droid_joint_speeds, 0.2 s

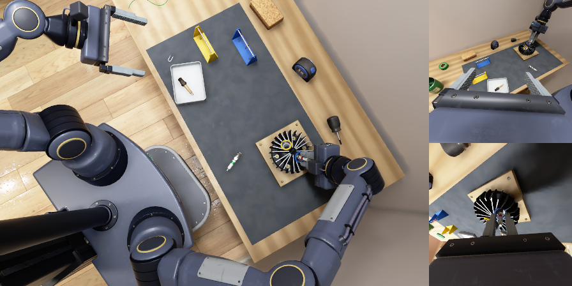R joints 22 43 21 76 -12 68 -150, 536 -232 89, -7 40 -91, -52 -79 -31, 19. L joints 0 -33 -10 129 26 45 108, 336 216 319, 68 -49 -54, -63 -77 -9, 110. Torso joints 491. Base. Camera 274 -144 990, 9 12 -99, 79 -61 0

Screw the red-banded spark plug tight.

[0.03, 0.00, 0.04, 0.01, -0.02, -0.01, -0.20, 1.00, 0.00, 0.00, 0.00, 0.00, 0.00, 0.00, 0.00, 0.00, 0.000, 0.000, 0.000, 0.00]
